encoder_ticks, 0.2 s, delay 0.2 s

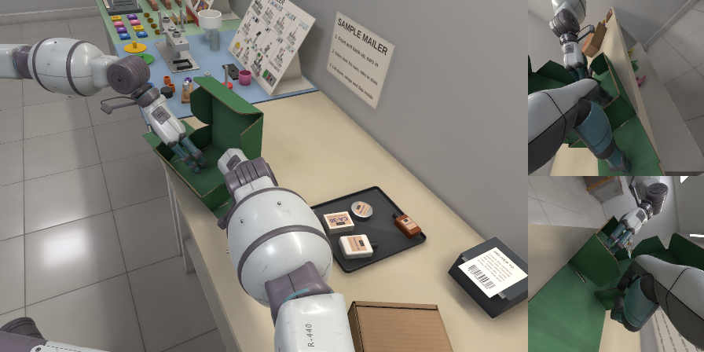R joints 127 57 -103 117 63 -22 -19, 757 -92 47, 62 11 -78, 6 98 18, 0, tips 23 48 132, 28 66 136, 9 56 79. L joints 106 57 -75 115 89 -51 -45, 702 127 17, 36 -3 -93, 3 100 -2, 119, tips 16 14 150, 29 -132 152, 5 -130 155. Torso joints 275. Base. Camera 285 -591 690, 53 51 -68, 73 -68 6
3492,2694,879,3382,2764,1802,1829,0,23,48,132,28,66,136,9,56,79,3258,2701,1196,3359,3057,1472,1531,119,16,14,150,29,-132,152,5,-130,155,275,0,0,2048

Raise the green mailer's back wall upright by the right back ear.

3456,2700,904,3393,2694,1787,1885,0,27,64,124,32,48,122,9,56,79,3244,2700,1193,3347,3060,1489,1526,109,28,9,152,30,-135,151,5,-130,155,274,0,0,2048
